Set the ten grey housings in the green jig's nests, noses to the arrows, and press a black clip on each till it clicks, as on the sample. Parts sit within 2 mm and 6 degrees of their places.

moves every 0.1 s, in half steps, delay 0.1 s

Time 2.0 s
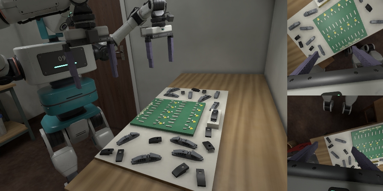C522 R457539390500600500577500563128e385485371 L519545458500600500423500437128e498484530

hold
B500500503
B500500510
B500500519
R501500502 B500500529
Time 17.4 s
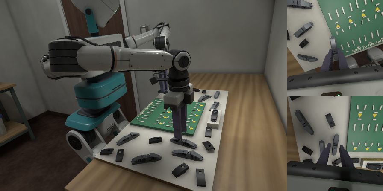C522 R523593376500600500558500581034e453512353 L522588475500600500427499432018e536508550

L518498439500596500500e517502440
L518500439499596498500e514506443
L519500440499596498500e511508445
L519500440499596498500e508508445
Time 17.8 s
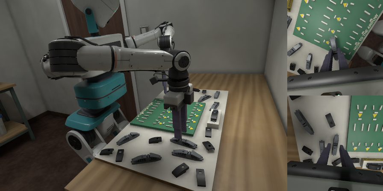C522 R523594376500600500558500581034e453512353 L526587462499600500400499498018e539508536

L518500439499598498500e506510447
L518500439499598498500e504510444
L519500440499596498500e502512448
L519500440497596500500e499512448
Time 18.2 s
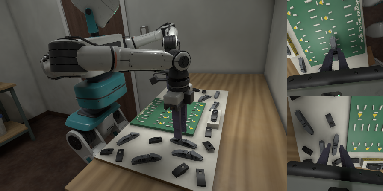C522 R523593376500600500558500581034e453512353 L530587448499600501425499566018e540510523

L519500440497596500500e496508447
L518502439499596498500
L518506442499596498500
L518510444499592498500
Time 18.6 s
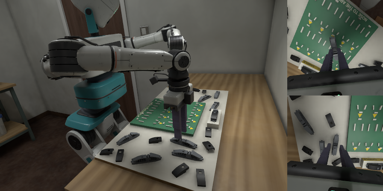C522 R523593376500600500558500581034e453512353 L534587435499600501488499599018e540513511

L514516450499580498500
L512520460499564498500e491514465
L509516474497542500500e494508478
L504512486497524500500e498506491
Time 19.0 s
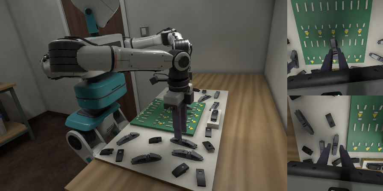C522 R523593376500600500558500581034e453512353 L537591425500600501542499591018e537517500

hold
hold
L502500499500500500500
hold
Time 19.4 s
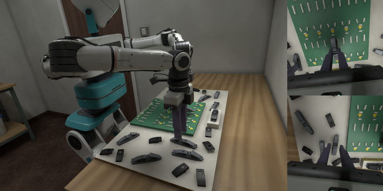C522 R523594376500600500558500581034e453512353 L537592424500600500548500588018e537518499

hold
R503512500 L501500502501504502500
R503526500 L501500502503508503500
R503532500 L501510502503506503500
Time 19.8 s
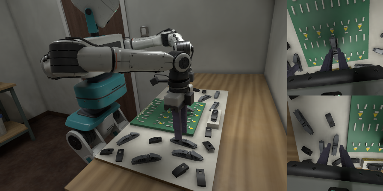C522 R524595376500600500558500581034e454513353 L538592424499600501550500587018e537518499

R501530502 L501520502
R498526501 L501520502
R500520500 L500514500
R500514500 L500510500
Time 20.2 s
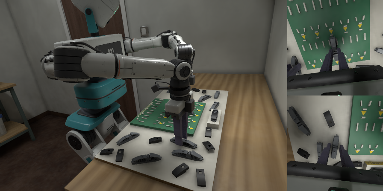C522 R524601376500600500558500581034e455516353 L538596424498600502551499586018e537520498

R500508500499498498466 L502506499500500500515
hold
R500500500500500500500 L500502500
R500500500
